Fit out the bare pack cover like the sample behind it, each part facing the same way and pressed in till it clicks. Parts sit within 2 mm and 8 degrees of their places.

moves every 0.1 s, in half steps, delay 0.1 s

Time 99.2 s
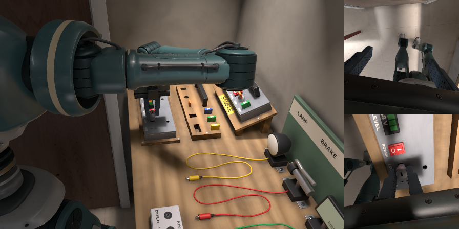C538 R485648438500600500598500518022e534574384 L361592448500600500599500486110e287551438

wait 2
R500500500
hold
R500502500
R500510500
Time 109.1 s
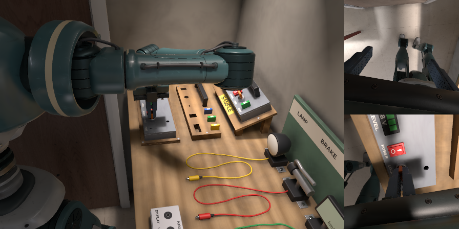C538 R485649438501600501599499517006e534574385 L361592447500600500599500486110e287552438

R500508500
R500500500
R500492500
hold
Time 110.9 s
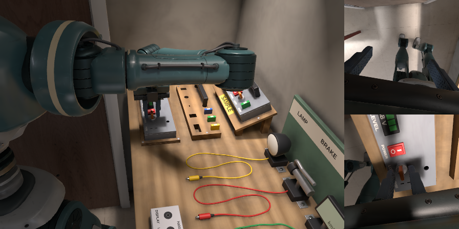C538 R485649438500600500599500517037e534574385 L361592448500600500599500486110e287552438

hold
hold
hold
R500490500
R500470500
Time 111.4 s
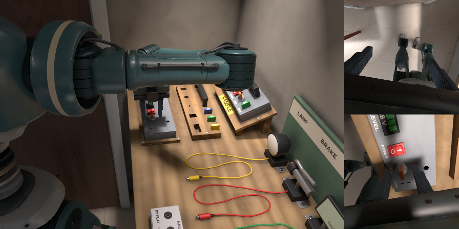C538 R485649438500600500599500517043e534574384 L361592448500600500599500486110e287552438

R511462502
R530470504
R554484504
R577494507
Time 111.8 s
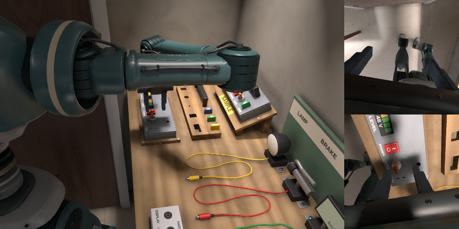C538 R491642439500600500599500517043e534572379 L361592448500600500599500486110e287552438

R592498510
R596502509
R596506509500500500500
R596508509
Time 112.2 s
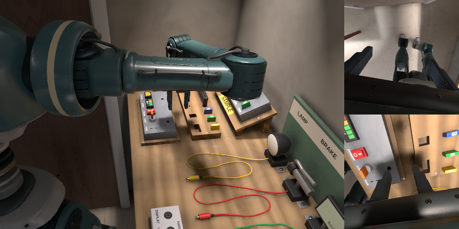C538 R512643441500600500599500517043e535571371 L361592448500600500599500486110e287552438

R596508509
R594512509500500500500
R580518509
R559524507
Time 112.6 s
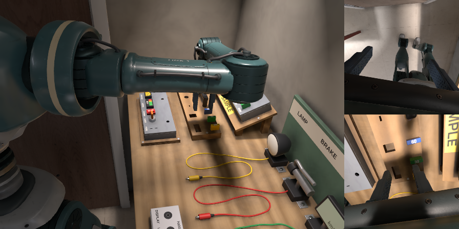C538 R532645443500600500599500517043e535571370 L361592448500600500599500486110e287552438

R536522504
R515518501
R502512500
hold
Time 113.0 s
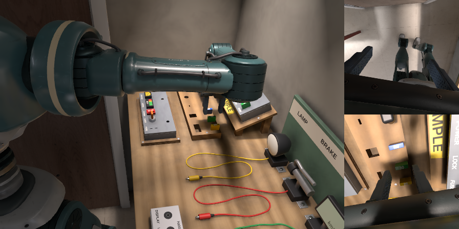C538 R536649444500600500599500517043e535572372 L361592448500600500599500486110e287552438

hold
hold
R500512502500504500500
R502524502500508500500
R500530502
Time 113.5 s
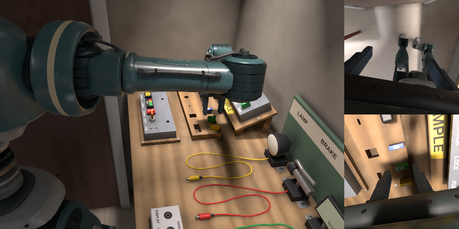C538 R536651444500600500599500515043e535572373 L361592448500600500599500486110e287552438

R500530500
R500522500
R500514500
R500508500
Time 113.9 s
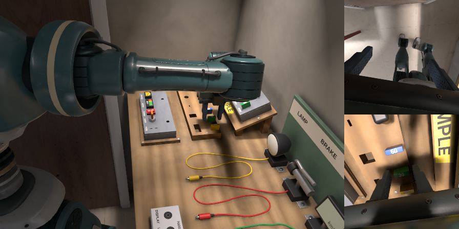C538 R536657444500600500599500513043e535573374 L361592448500600500599500486110e287552438

hold
hold
hold
R500500500500500500460
R500500500500500500460
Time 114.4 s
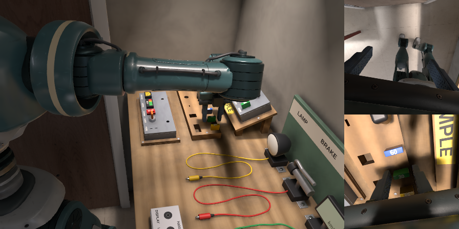C538 R536658444500600500599500513043e535574374 L361592448500600500599500486110e287552438

R500500500500500500460
hold
hold
hold
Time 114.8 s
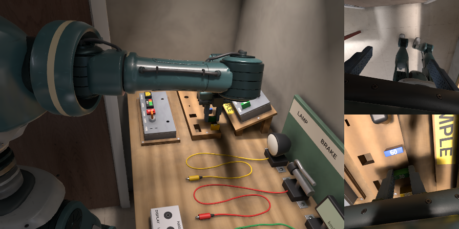C538 R536658444500600500599500513028e535574374 L361592448500600500599500486110e287552438

R500488500
R500468500
R489460496
R471468490
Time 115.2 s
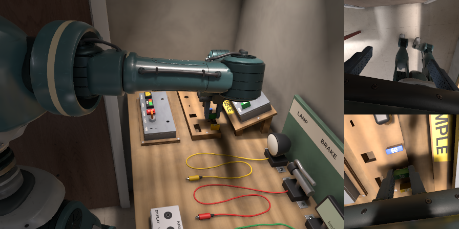C538 R536652444500600500599500513028e535572372 L361592448500600500599500486110e287552438

R449476485
R427482477
R412484473500498500500
R407488470
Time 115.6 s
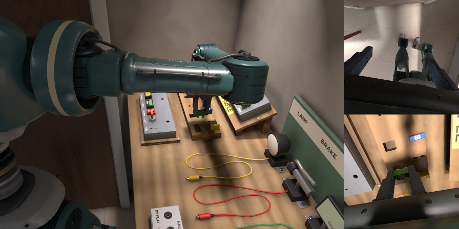C538 R521647439500600500599499514028e535571368 L361592448500600500599500486110e287552438

R407490472
R407492472498498502500
R407492472498496500500
R407494472
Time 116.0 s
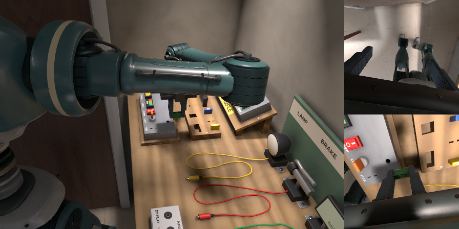C538 R501645433500600500599500516028e535571368 L361592448500600500599500486110e287552438

R419502475
R438510481500500502500e502502526
R460516488e501500522
R485518495
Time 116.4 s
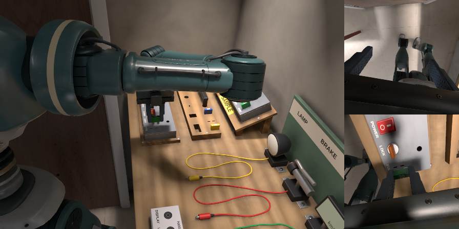C538 R487647428500600500599500516028e535572374 L361592448500600500599500486110e287551438

R498516498
hold
hold
R500500500
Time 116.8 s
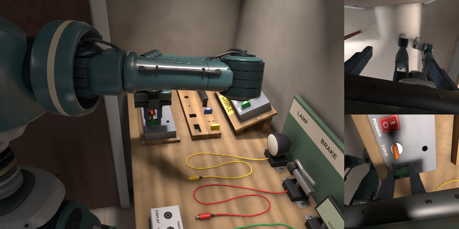C538 R486649428500600500599500516028e535573374 L361592448500600500599500486110e287551438

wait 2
R502502500
R502504500
R502504500
R500508500
R500512500
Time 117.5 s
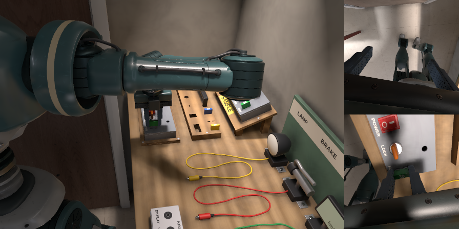C538 R487650428500600500599500516028e535573374 L361592448500600500599500486110e287551438

R500512500
R500508500
hold
hold
R500518500
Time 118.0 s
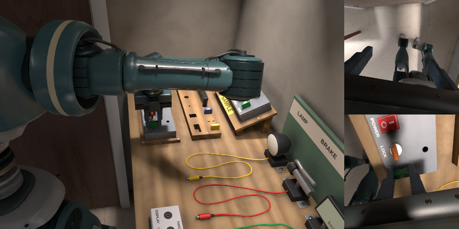C538 R486651428500600500599500516028e535573374 L361592447500600500599500486110e287551438

R500528500
R500534500
R500542500
R500540500
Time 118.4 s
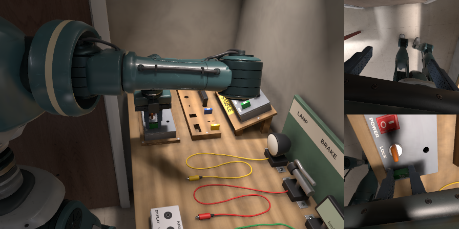C538 R486653428500600501599499516028e535574375 L360592447500600500599500486110e287551438

R500530500
R502520500
R500508500
R500500500
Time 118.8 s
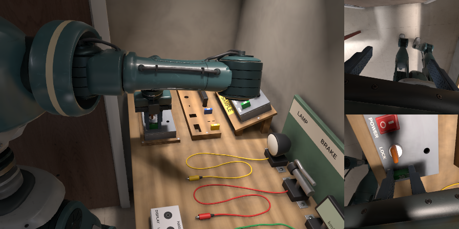C538 R486653428500600500599500516028e535574375 L361592447500600500599500486110e287552438

R500492500
hold
hold
hold
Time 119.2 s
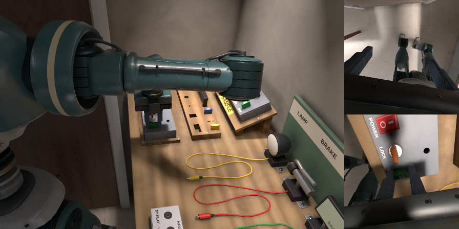C538 R486652428500600500599500516028e535574375 L361591448500600500599500486110e287551438

R500502500
R500506500
R500506500
hold
hold
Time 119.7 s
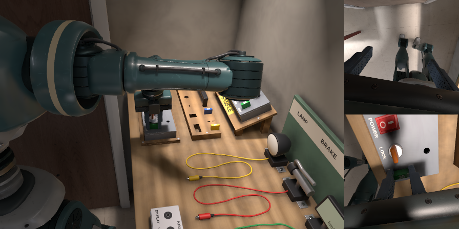C538 R487653428500600500599500516028e535574375 L361591448500600500599500486110e287551438

R500502500500500500510
R500502500500500500507
hold
hold
R500488498
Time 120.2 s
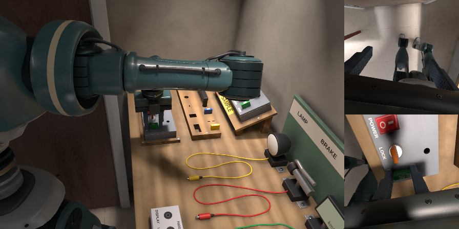C538 R487653428500600500599500516035e535574375 L361592448500600500599500486110e287551438

R500470498
R504458507
R515456523
R532464542
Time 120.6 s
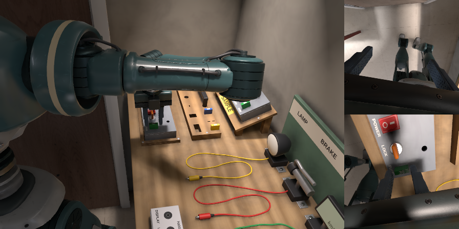C538 R487646429500600500599500516035e535572374 L361591447500600500599500486110e287551438

R545476562
R553484572
R556490577
R556494577e496496546
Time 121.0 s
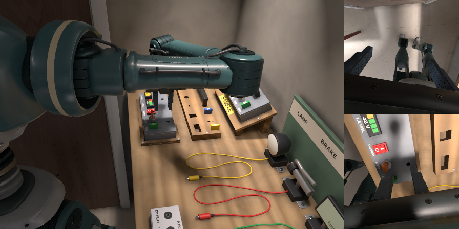C538 R497641443500600500599500516035e534572380 L361592448500600500599500486110e287551438

R557496579e493494551
R557496579
R556496577
R558496577
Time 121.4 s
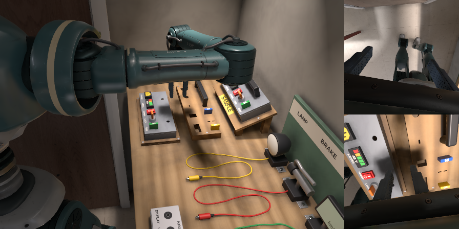C538 R510641460500600500599500516035e532572391 L361592448500600500599500486110e287551438

R558498577
R556500577
R556502577
R550506567
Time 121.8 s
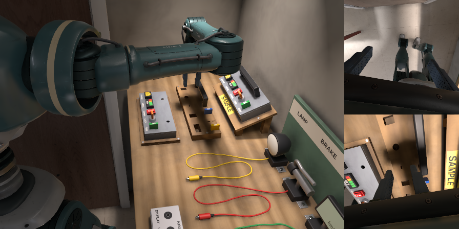C538 R522640478500600500599500516035e527573405 L361592448500600500599500486110e287551438

R538512551
R524516532
R511516514
R503512503
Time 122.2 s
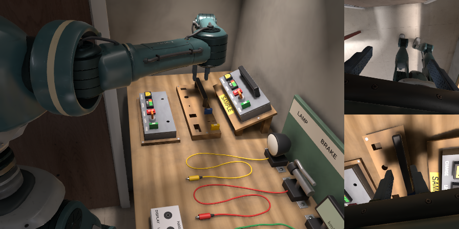C538 R529643487500600500599500516035e522575413 L361592448500600500599500486110e287551438

hold
hold
hold
R502514500
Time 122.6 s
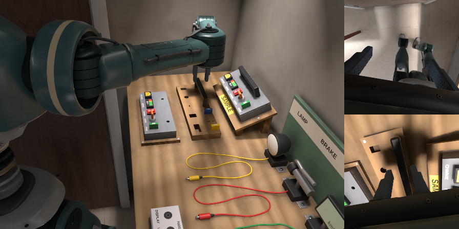C538 R529644487500600500599500516035e522575413 L361592448500600500599500486110e287551438

R502526502
R500532502
R500530500
R500524500
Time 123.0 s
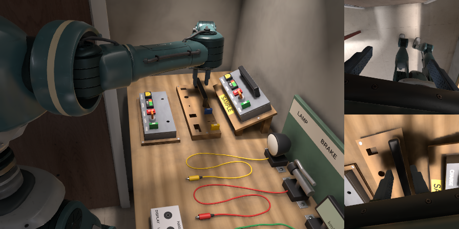C538 R529650487500600500599500516035e521578414 L361592448500600500599500486110e287551438

R500516500
hold
hold
hold
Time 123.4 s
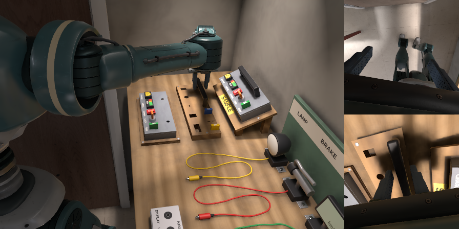C538 R529652487500600500599500516035e521579415 L361592448500600500599500486110e287551438

R500500500500500500465
hold
hold
hold
hold
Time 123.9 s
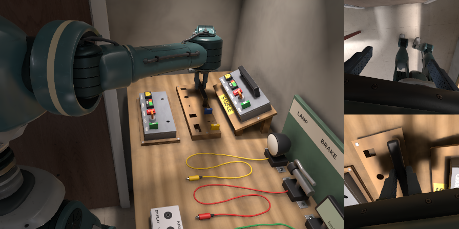C538 R529652487500600500599500516017e521579415 L361592448500600500599500486110e287551438

hold
R500488500
R500468500
R492458492
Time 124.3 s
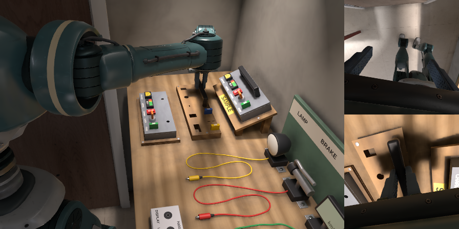C538 R529650488500600500599500516017e522578414 L361592448500600500599500486110e287551438

R474464477
R454472461e526478459
R435478447e528480451
R424482435e526486445
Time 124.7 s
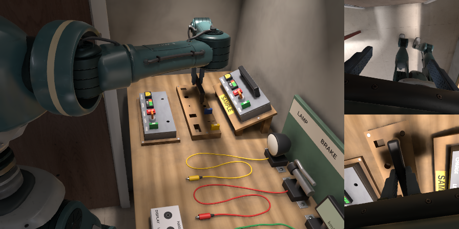C538 R522643481501600501599499516017e527573406 L361592448500600500599500486110e287552438

R419486432498498500500
R419488434
R419492434
R429498440
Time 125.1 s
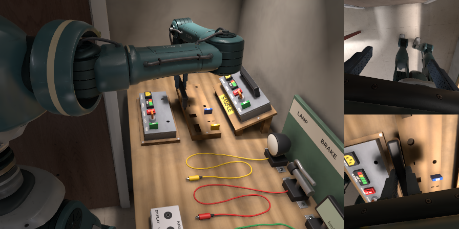C538 R505640467501600501599499517017e531572396 L361592448500600500599500486110e287551438

R444506451
R464514469
R485520487
R498518498
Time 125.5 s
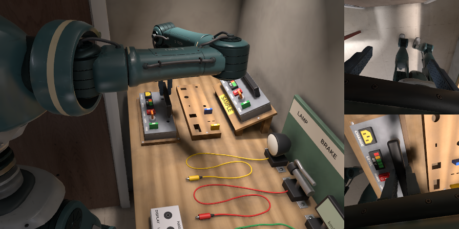C538 R495641458500600500599500517017e532573394 L361592448500600500599500486110e287551438

hold
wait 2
R500500500
R500502500
R500504500500498500500
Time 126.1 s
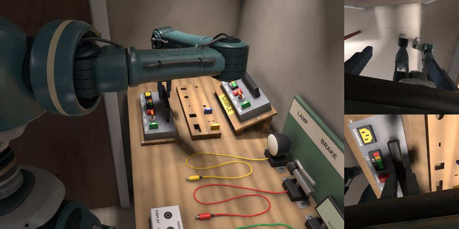C538 R495643458500600500599500517017e532573394 L361592448500600500599500486110e287551438

R500506500
R500510500
R500512500
R500508500
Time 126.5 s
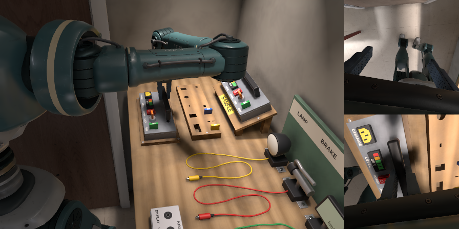C538 R495645458500600500598500518017e531574394 L361592448500600500599500486110e287551438

hold
hold
R500500500
R500502500
R500508500
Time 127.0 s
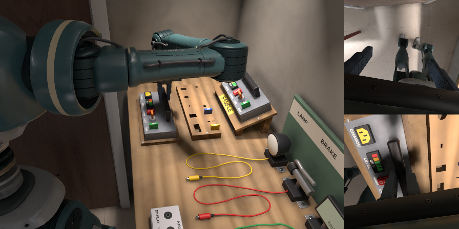C538 R495646458500600500598500518017e531574394 L361592448500600500599500486110e287551438

R500514500
R500516500
R500520500
R500526500
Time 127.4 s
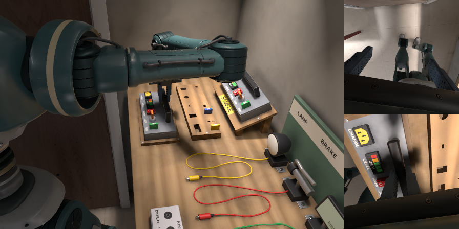C538 R495647458500600500598500517017e531575395 L361591447500600500599500486110e287551438

R500532500
hold
hold
R500520500
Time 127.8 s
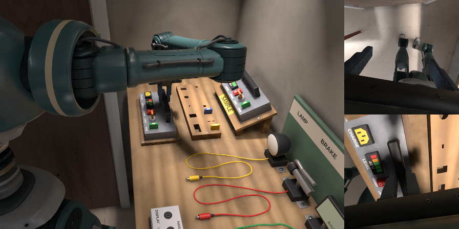C538 R495647458500600500598500517017e531575395 L361592447500600500599500486110e287551438

R500508500
R500500500
R500492500
hold
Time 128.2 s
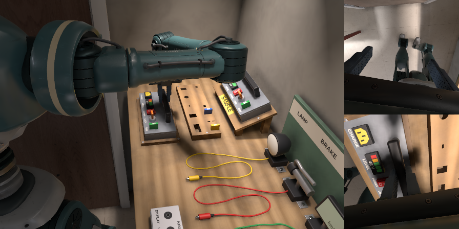C538 R495647458500600500598500518017e531575394 L361592448500600500599500486110e287552438

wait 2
R500496500
hold
R500500500
R500506500
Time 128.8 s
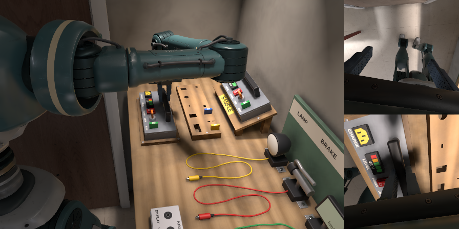C538 R495647458500600500598500517017e531574394 L361591448500600500599500486110e287551438

hold
hold
R500500498
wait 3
R500500500500500500514
hold
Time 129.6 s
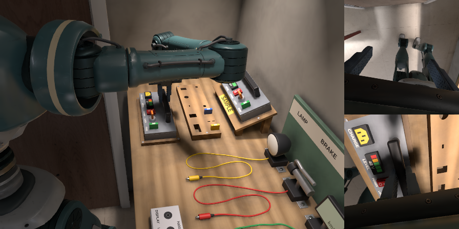C538 R495647458500600500598500517017e531575394 L361592448500600500599500486110e287551438

hold
hold
R500490500
R500472500e503484495
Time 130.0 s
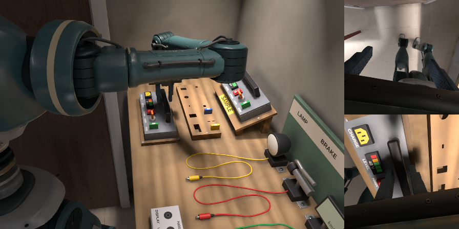C538 R495647458500600500598500517031e531574394 L361592448500600500599500486110e287551438

R500450500
R498432498
R500424498
R500422500
